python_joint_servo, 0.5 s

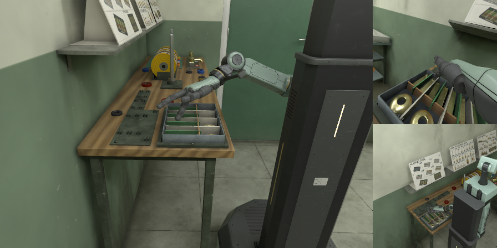R joints -93 -10 122 28 -64 -8, -76 440 51, -39 15 -91, -25 93 26, 9, tips 69 124 88, 30 120 151, 6 184 122, -23 174 117. Torso joints 672. Base. Camera -880 478 407, 90 -1 -43, 0 -100 2
arm.servo_j([-1.631, -0.168, 2.133, 0.489, -1.121, -0.148])
arm.gripper.move(0.009)
arm.move_thumb(0.069, 0.124, 0.088)
arm.move_index(0.030, 0.120, 0.151)
arm.move_middle(0.006, 0.184, 0.122)
arm.move_ring(-0.023, 0.174, 0.117)
torso.move(0.672)
base.move(0.000, 0.000, 0.000)

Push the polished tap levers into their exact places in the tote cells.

arm.servo_j([-1.565, -0.176, 2.066, 0.557, -1.089, -0.248])
arm.move_index(0.030, 0.122, 0.150)
arm.move_ring(-0.022, 0.173, 0.116)
